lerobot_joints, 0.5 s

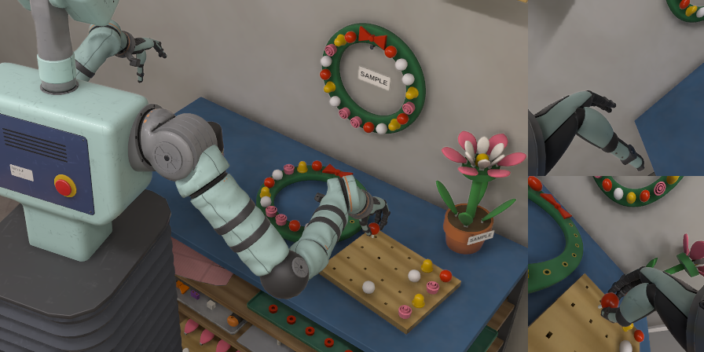R joints -7 44 7 100 35 -63 49, 401 -526 787, 6 -13 -99, 90 -41 11, 20, tips 13 22 104, 20 55 105, 5 54 105. L joints 36 17 -12 107 41 -96 47, 570 146 970, 25 -5 -97, -95 16 -26, 81, tips 13 10 103, 18 -89 104, 3 -90 105. Torso joints 272. Base. Camera -930 -814 2021, 72 31 -63, 39 -92 0
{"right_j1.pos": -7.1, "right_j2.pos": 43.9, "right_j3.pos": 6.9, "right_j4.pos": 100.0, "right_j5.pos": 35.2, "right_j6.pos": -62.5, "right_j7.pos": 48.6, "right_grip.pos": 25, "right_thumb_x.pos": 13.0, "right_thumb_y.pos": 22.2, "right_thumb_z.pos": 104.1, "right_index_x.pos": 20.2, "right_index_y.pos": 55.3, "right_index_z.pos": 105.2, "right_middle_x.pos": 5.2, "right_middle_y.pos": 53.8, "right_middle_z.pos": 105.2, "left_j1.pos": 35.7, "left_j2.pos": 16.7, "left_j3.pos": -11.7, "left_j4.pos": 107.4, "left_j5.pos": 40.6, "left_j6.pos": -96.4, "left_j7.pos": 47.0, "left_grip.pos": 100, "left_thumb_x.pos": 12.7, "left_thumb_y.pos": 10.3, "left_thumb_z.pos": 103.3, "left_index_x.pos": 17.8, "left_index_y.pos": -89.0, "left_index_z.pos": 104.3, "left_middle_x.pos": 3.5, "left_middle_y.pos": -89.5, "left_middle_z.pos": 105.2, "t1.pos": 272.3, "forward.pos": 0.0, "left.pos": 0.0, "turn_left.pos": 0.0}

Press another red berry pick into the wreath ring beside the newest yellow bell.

{"right_j1.pos": -0.7, "right_j2.pos": 42.3, "right_j3.pos": -4.1, "right_j4.pos": 99.8, "right_j5.pos": 35.1, "right_j6.pos": -57.9, "right_j7.pos": 39.6, "right_grip.pos": 7, "right_thumb_x.pos": 14.7, "right_thumb_y.pos": 43.1, "right_thumb_z.pos": 96.9, "right_index_x.pos": 18.0, "right_index_y.pos": 44.1, "right_index_z.pos": 102.1, "right_middle_x.pos": 4.7, "right_middle_y.pos": 42.4, "right_middle_z.pos": 100.1, "left_j1.pos": 35.6, "left_j2.pos": 16.7, "left_j3.pos": -11.7, "left_j4.pos": 107.5, "left_j5.pos": 40.6, "left_j6.pos": -96.5, "left_j7.pos": 47.0, "left_grip.pos": 100, "left_thumb_x.pos": 12.7, "left_thumb_y.pos": 10.3, "left_thumb_z.pos": 103.3, "left_index_x.pos": 17.8, "left_index_y.pos": -89.0, "left_index_z.pos": 104.3, "left_middle_x.pos": 3.5, "left_middle_y.pos": -89.5, "left_middle_z.pos": 105.3, "t1.pos": 272.3, "forward.pos": -0.1, "left.pos": 0.0, "turn_left.pos": 0.0}
